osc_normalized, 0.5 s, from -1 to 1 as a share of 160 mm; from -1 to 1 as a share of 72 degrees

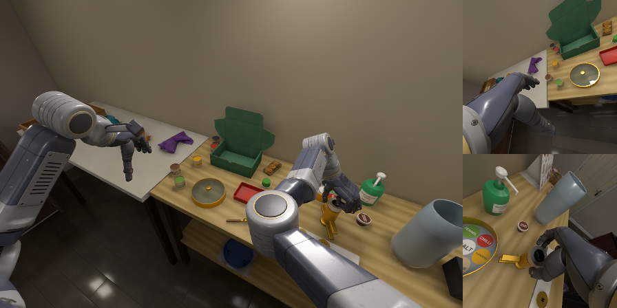R 556 -307 843, 0 0 -100, -42 -91 0, 53, tips 15 12 124, 24 81 125, 7 81 125, -10 40 66, -22 40 59. L 517 308 1016, 0 0 -100, -100 0 0, 96, tips 15 12 123, 21 -106 124, 4 -106 125, -13 -107 122, -28 -104 102. Base. Camera 120 9 1388, 77 7 -63, 9 -100 0

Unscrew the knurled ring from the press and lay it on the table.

[-0.002, 0.005, 0.008, -0.001, 0.001, 0.007, 0.50, 0.025, 0.236, -0.090, -0.017, -0.106, -0.029, -0.007, -0.100, -0.040, 0.000, 0.002, -0.018, 0.006, 0.000, -0.013, 0.000, 0.000, 0.000, 0.000, 0.000, 0.000, -1.00, 0.000, 0.000, 0.000, 0.000, 0.000, 0.000, 0.000, 0.000, 0.000, 0.000, 0.000, 0.000, 0.000, 0.000, 0.000, 0.000, 0.000, 0.000]
